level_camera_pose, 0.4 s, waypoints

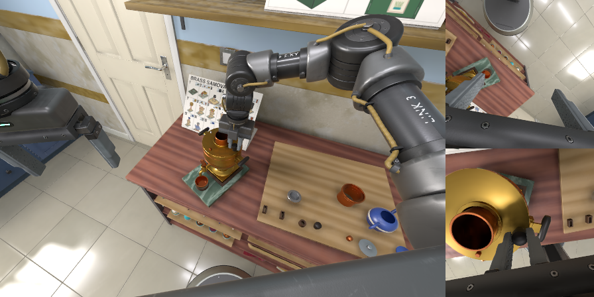R 45 498 432, -1 100 0, 94 0 -34, 22. L -242 237 167, 0 100 0, -99 0 -13, 110. Camera 1539, 0 77 64, 100 0 0
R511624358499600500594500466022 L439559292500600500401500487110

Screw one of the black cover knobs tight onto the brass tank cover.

R511624358499600500578500438013 L440559292
